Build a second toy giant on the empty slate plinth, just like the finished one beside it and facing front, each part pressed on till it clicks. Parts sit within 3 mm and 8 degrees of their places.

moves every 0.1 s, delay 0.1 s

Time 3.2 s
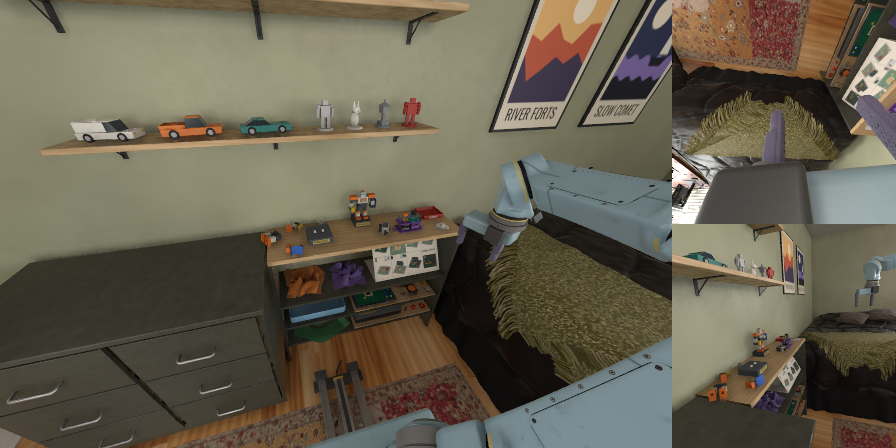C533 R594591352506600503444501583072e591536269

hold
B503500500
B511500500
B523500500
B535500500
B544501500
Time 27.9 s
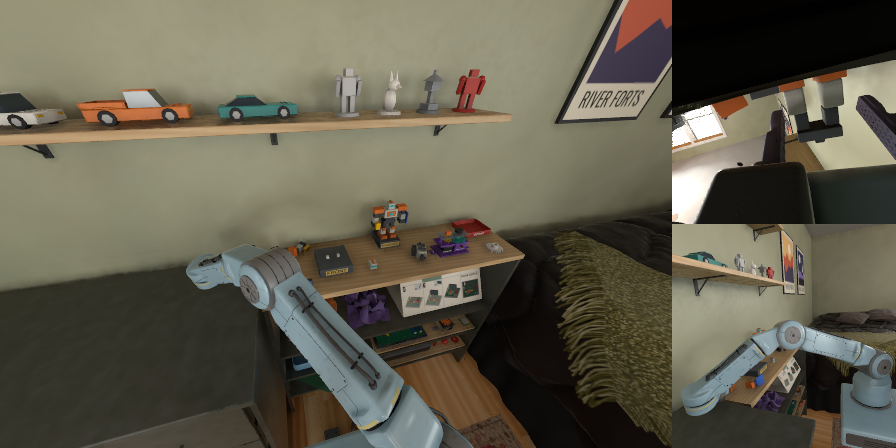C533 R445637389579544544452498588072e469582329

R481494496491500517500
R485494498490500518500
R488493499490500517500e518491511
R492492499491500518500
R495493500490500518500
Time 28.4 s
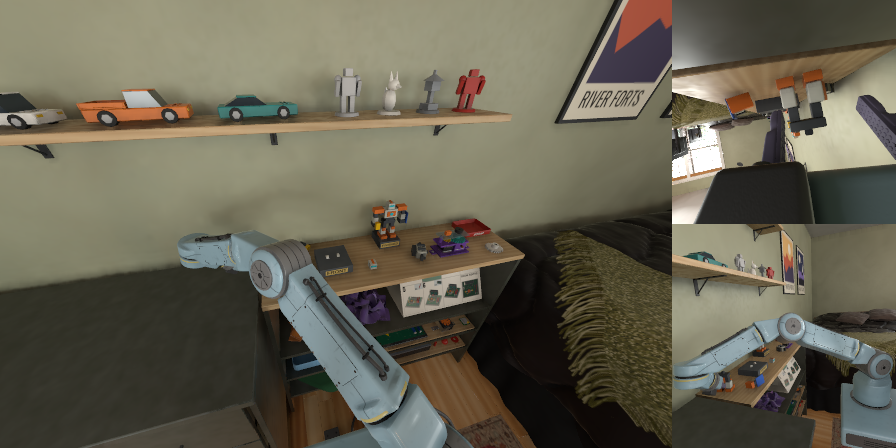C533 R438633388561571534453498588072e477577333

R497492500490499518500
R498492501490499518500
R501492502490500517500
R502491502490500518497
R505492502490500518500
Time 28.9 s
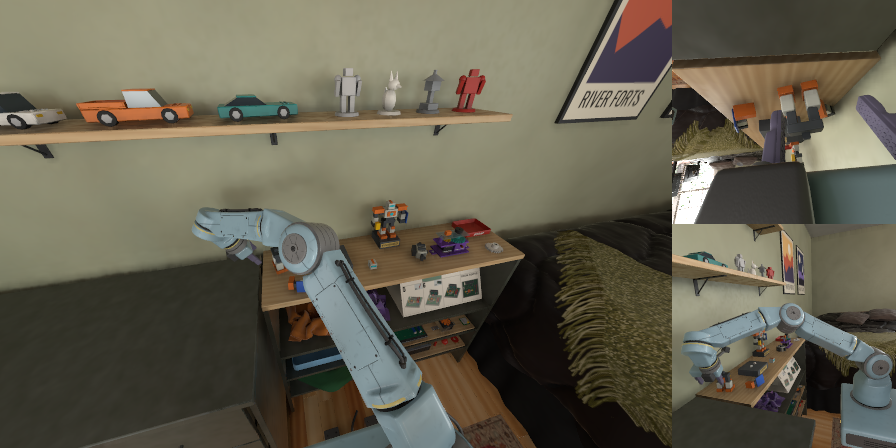C533 R437628389533593519453499588071e492570340

R507491502490500518496e537493517
R508492503490500518500e538496517
R509492503491500517500e538497515
R509492503490500518500
R510492503490500518497
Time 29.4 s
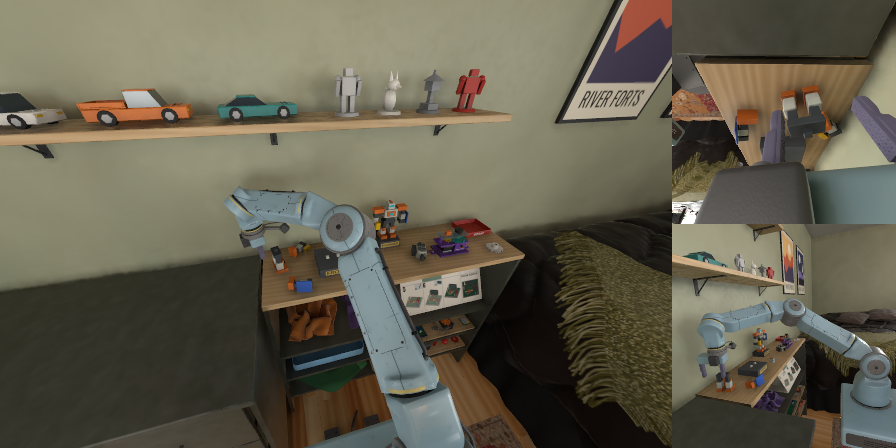C533 R442623390496600499453499588066e512567348

R512493504490500518500
R512493504490500518500
R512494504490499518500
R511494504490499518500
R511495504490500517500
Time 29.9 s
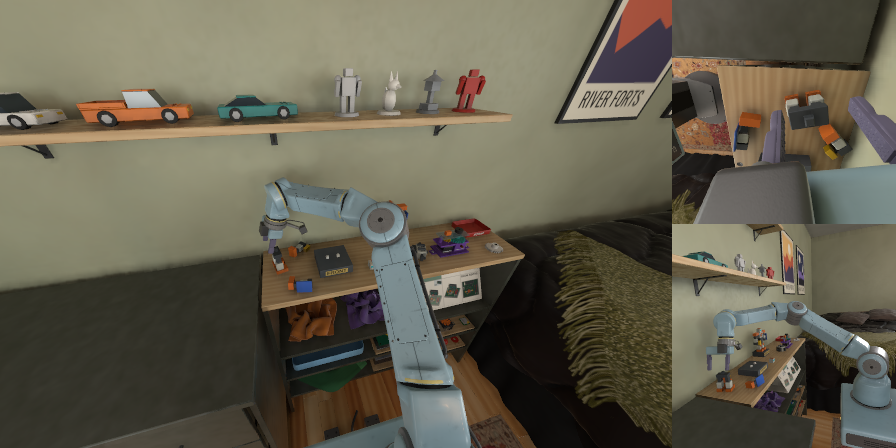C533 R448619392466592483453499588064e532571355

R512497504490500517500e533522513
R515498505491500516500e534524512
R517501507492500514500
R515509508495500509500
R511517508
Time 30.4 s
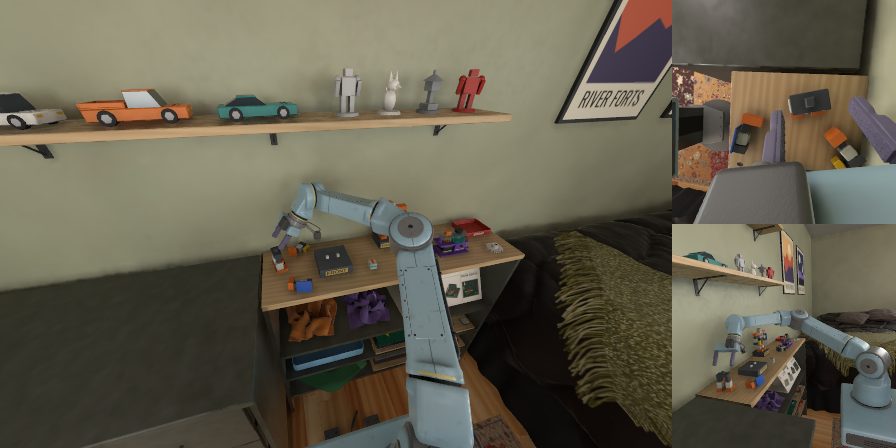C533 R456619396444577470453500588064e549583360

R505513505
R501505501
hold
hold
R493506497
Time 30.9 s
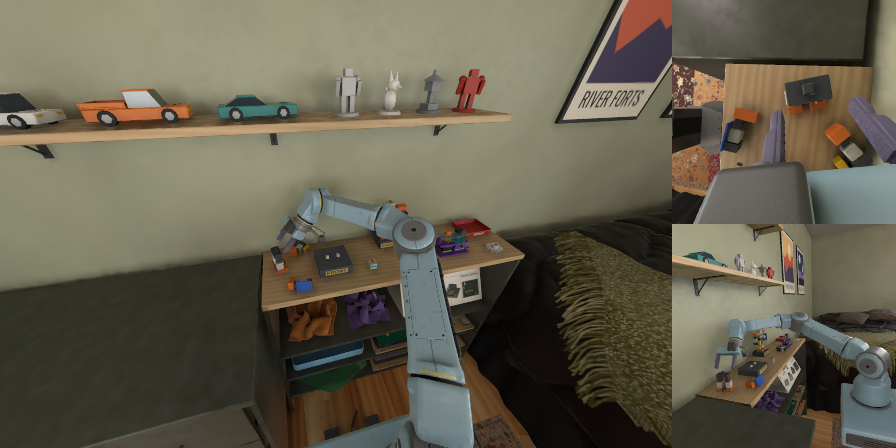C533 R457622397443577470453500588064e550585361

R486513494
R484517493
R486517494500501500500
R488516494
R490514494500500500496
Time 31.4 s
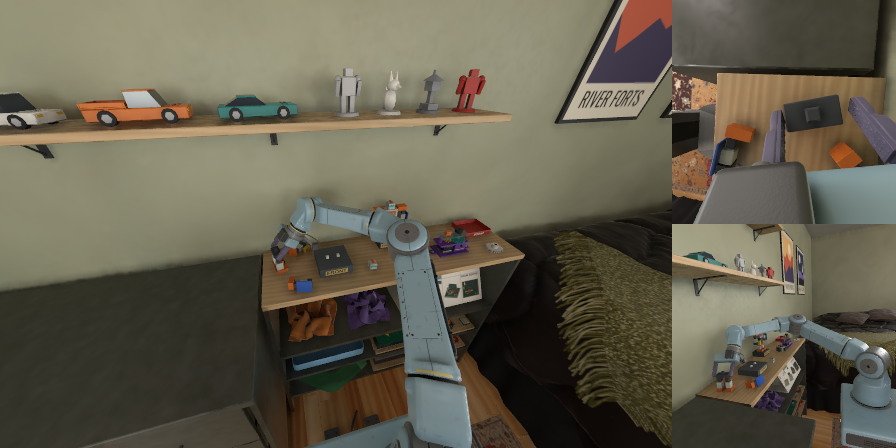C533 R450631393443577470453500588064e546588363

R493508499
R496504502
R498501502
hold
hold
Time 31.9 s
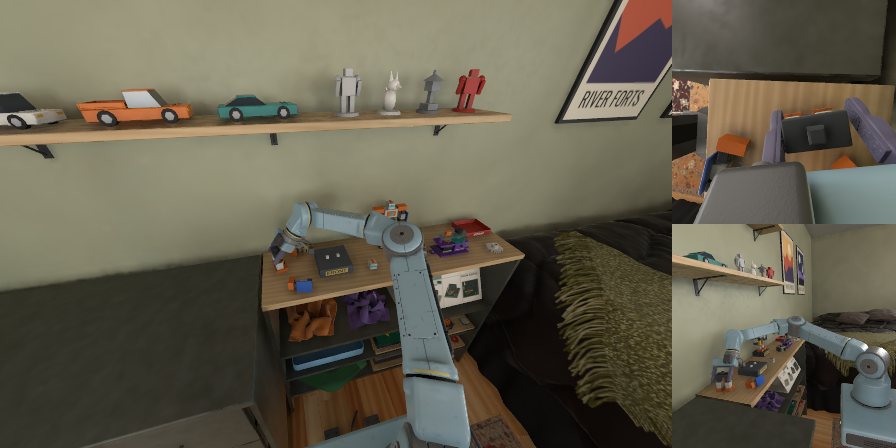C533 R447633393443577470453500588060e544589363

R500500500500500500481
hold
hold
hold
hold
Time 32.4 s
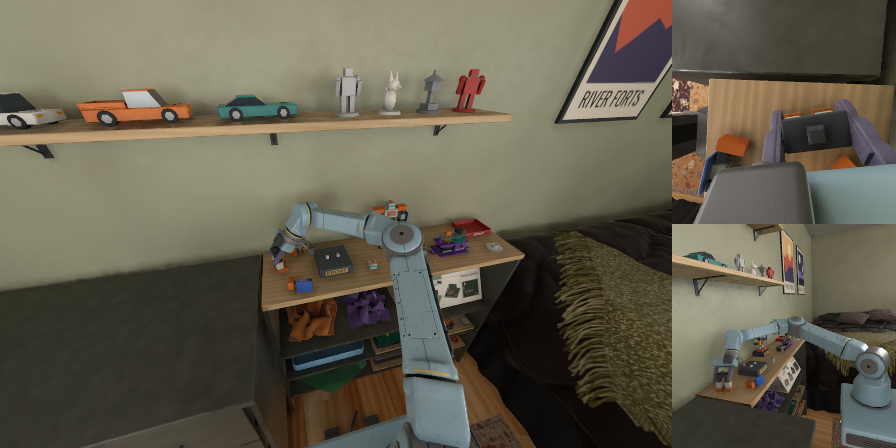C533 R447633393443577470453500588051e544590363

hold
R500499500
R500496500
R500491500
R500485500
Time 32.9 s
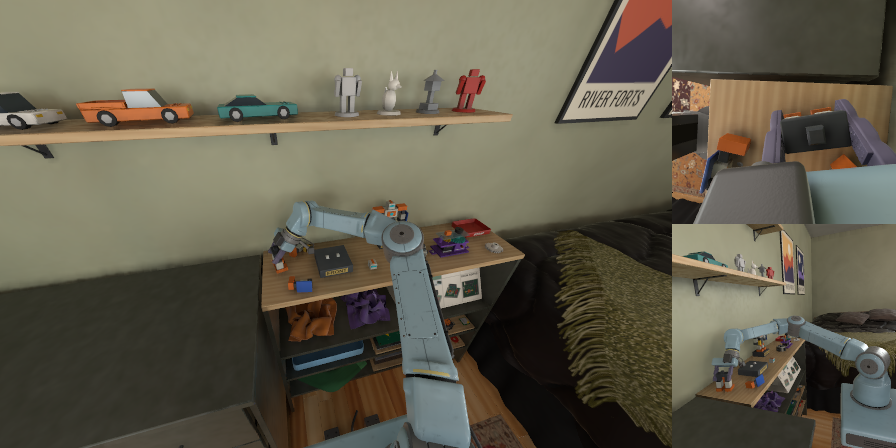C533 R447631393443577470453500588051e544589363

R500481500
R500486499
hold
hold
hold
R501494501500504498500e501497499
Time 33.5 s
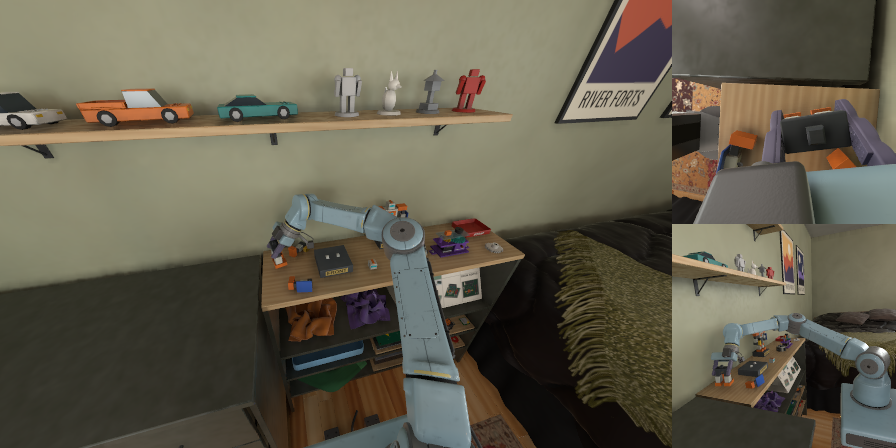C533 R447626393443577470453500588051e544586362

R502488502500509496500
R504483502500513495500
R506481503500515494500
R509480504500517493500
R511481505501517494500
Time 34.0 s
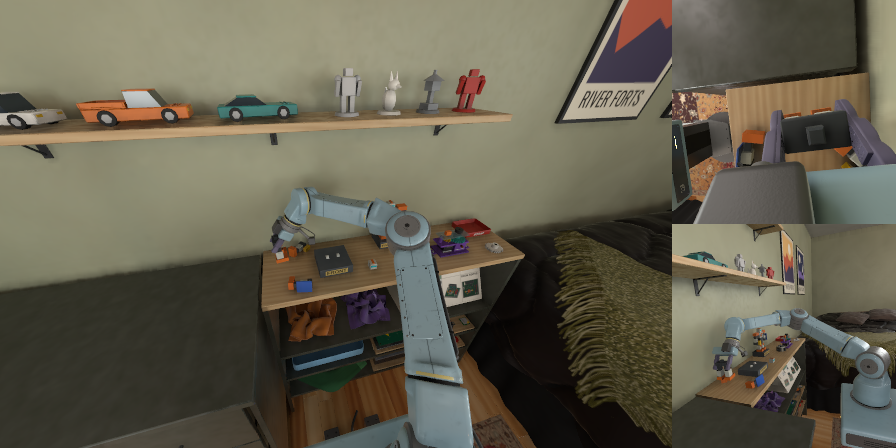C533 R449618394445582481473504596051e545575357

R513482505501518494500
R515484505501518495500
R517485506501518496500
R519487507501518496500
R519488507501518496500
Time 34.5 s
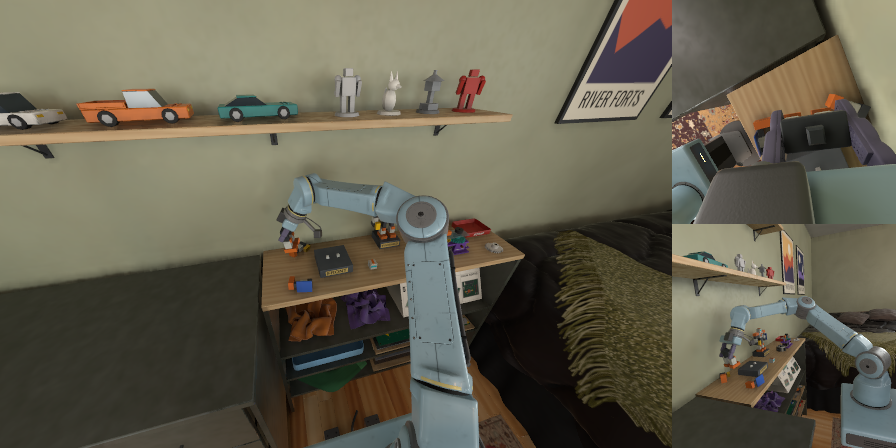C533 R459609398451587503511503599051e549561347

R520490506501517497500e509483485
R521492507502518498500
R522494507502518499500
R521495506502518499500
R522497507502518499500
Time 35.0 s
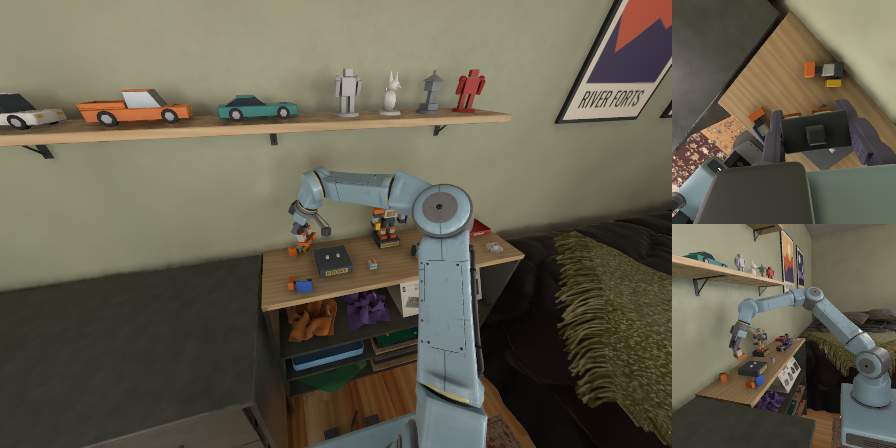C533 R470605402459589521544500590051e553551338

R521499507503518500500
R521501507503518501500
R520503506503518501500
R519505506503518501500
R517507505504518502500
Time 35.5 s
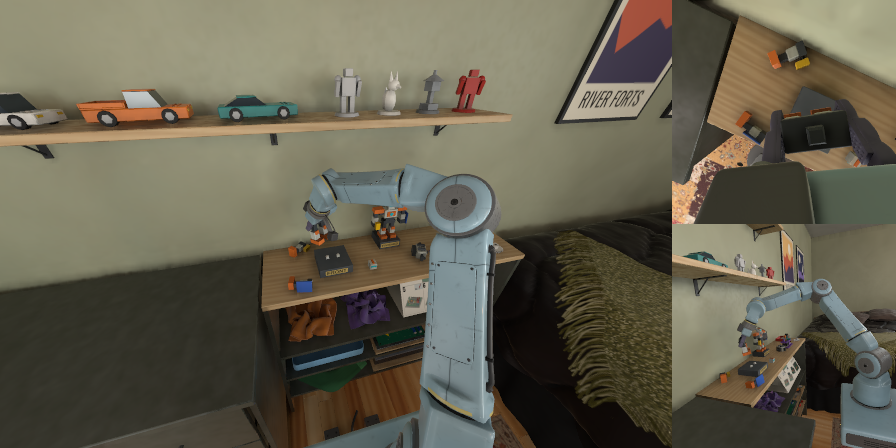C533 R481606405468587538572496569051e554543329

R516508505504517503500e495490487
R515511505504517503500e492491488
R513513505505518503500e486491489
R510515504506518504500e480490489
R508516503505517505500e476491490
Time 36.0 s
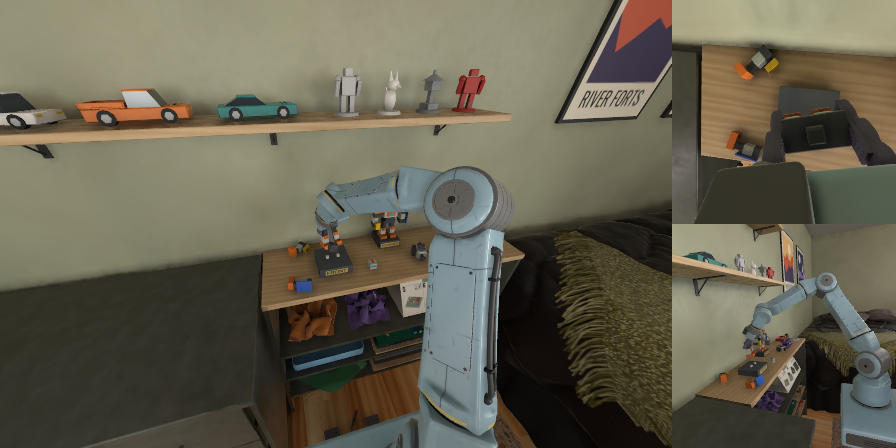C533 R488612408477581553590496544051e547538322

R505515502504514504500
R503511501503510503500
R502506500502506502500
hold
hold
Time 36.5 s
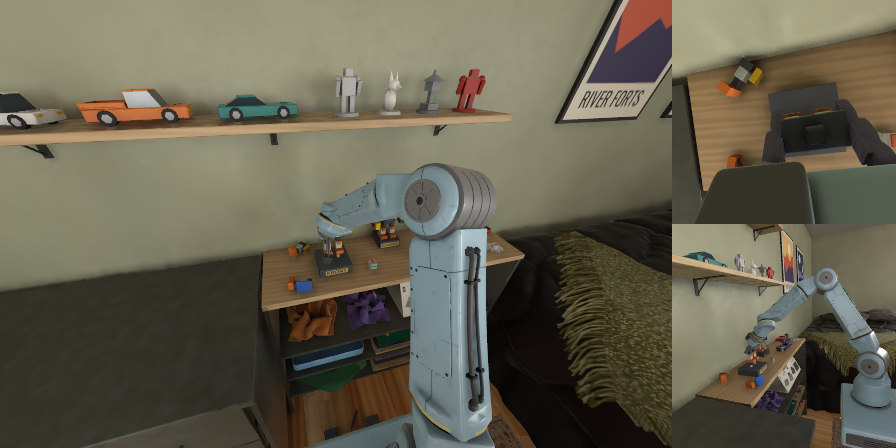C533 R490618408483577562597500526051e539536320

hold
R500504499
R500508498
R500509498
R500508499
